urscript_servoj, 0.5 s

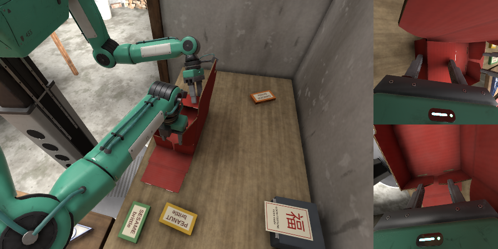R joints 39 33 -76 106 45 -85 -6, 438 -110 82, 1 1 -100, 97 -25 1, 53. L joints 4 0 -5 97 33 -87 -12, 520 99 85, 16 -56 -81, -38 -80 47, 58. Torso joints 840. Base. Camera 534 -483 633, -7 62 -78, 100 7 -3
servoj([0.6790, 0.5749, -1.3326, 1.8414, 0.7880, -1.4794, -0.1127]) # right
rq_move(133) # right
servoj([0.0748, -0.0044, -0.0850, 1.6890, 0.5762, -1.5215, -0.2133]) # left
rq_move(121) # left
set_torso([0.840])
set_base([0.000, 0.000, 0.0000])

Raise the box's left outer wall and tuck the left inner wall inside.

servoj([0.6686, 0.5722, -1.3410, 1.8142, 0.7835, -1.4607, -0.1244]) # right
rq_move(127) # right
servoj([-0.0197, -0.0483, -0.3105, 1.7408, -0.0489, -1.3139, 0.0481]) # left
rq_move(149) # left
set_torso([0.839])
set_base([0.000, 0.000, 0.0002])
